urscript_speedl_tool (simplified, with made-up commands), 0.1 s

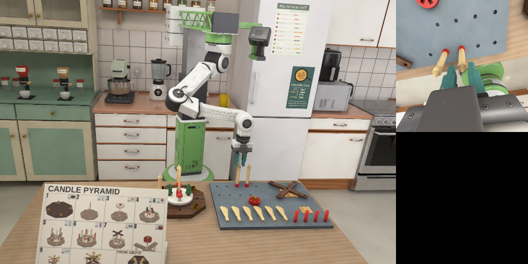R 251 685 1369, 0 100 0, -100 0 -9, 25. Base. Camera 834, 2 36 93, 100 -6 0

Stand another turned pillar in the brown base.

speedl(in_tool([0.001, -0.005, 0.007, 0.00, 0.00, 0.00]), a=5)
rq_move(188)
set_base([0.000, 0.000, 0.00])
